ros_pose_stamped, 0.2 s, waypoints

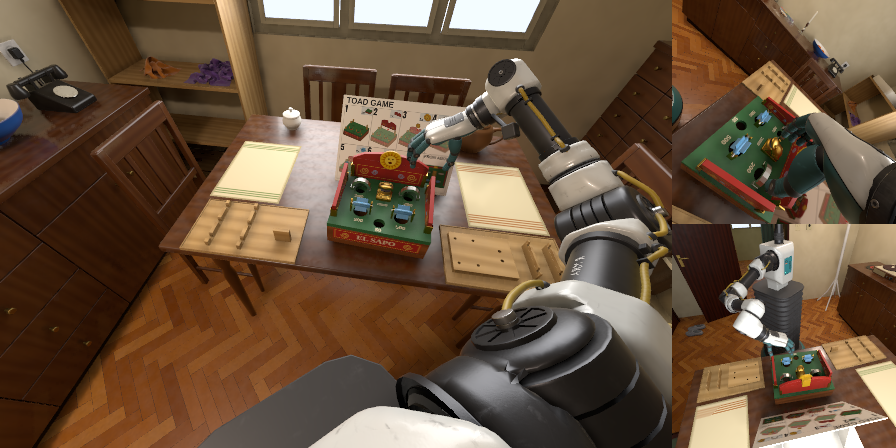R 434 -539 262, 8 0 -100, 59 80 5, 70, tips 15 4 125, 21 89 126, 4 90 125, -13 90 121, -27 90 109. Base. Head -30 48. Camera 75 -46 684, 55 -33 -77, -50 -87 1
pose: {position: {x: 0.4335, y: -0.5386, z: 0.2622}, orientation: {x: 0.313, y: 0.949, z: 0.014, w: 0.040}}
gripper: {position: 0.0703}
thumb: {thumb_x: 0.0147, thumb_y: 0.0041, thumb_z: 0.1247}
index: {index_x: 0.0210, index_y: 0.0890, index_z: 0.1255}
middle: {middle_x: 0.0041, middle_y: 0.0897, middle_z: 0.1254}
ring: {ring_x: -0.0129, ring_y: 0.0896, ring_z: 0.1214}
little: {little_x: -0.0273, little_y: 0.0897, little_z: 0.1090}
base: {forward: 0.0000, left: 0.0000, turn_left: 0.000}
head: {pan: -0.523, tilt: 0.840}

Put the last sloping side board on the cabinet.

pose: {position: {x: 0.4638, y: -0.5027, z: 0.2835}, orientation: {x: 0.313, y: 0.949, z: 0.015, w: 0.039}}
gripper: {position: 0.0699}
thumb: {thumb_x: 0.0148, thumb_y: 0.0038, thumb_z: 0.1244}
index: {index_x: 0.0209, index_y: 0.0892, index_z: 0.1255}
middle: {middle_x: 0.0040, middle_y: 0.0898, middle_z: 0.1249}
ring: {ring_x: -0.0128, ring_y: 0.0898, ring_z: 0.1214}
little: {little_x: -0.0278, little_y: 0.0916, little_z: 0.1083}
head: {pan: -0.521, tilt: 0.840}
